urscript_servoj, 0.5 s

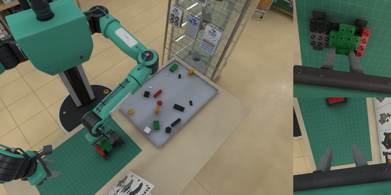R joints 109 47 -108 87 -63 79 117, 644 -263 213, -3 26 -96, 99 16 1, 46. L joints 87 10 -98 85 88 -82 85, 581 -51 56, 0 0 -100, 16 -99 0, 31. Torso joints 561. Base. Camera 977 -63 963, -45 32 -84, 56 83 1
servoj([1.9107, 0.8155, -1.8875, 1.5225, -1.1069, 1.3835, 2.0501]) # right
rq_move(149) # right
servoj([1.5253, 0.1751, -1.7030, 1.4895, 1.5326, -1.4249, 1.4784]) # left
rq_move(184) # left
set_torso([0.561])
set_base([0.000, 0.000, 0.0000])

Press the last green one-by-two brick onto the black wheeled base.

servoj([1.9093, 0.8134, -1.8875, 1.5183, -1.1061, 1.3843, 2.0481]) # right
servoj([1.5163, 0.1736, -1.7079, 1.4845, 1.5248, -1.4189, 1.4764]) # left
rq_move(207) # left
set_base([0.000, 0.000, 0.0004])
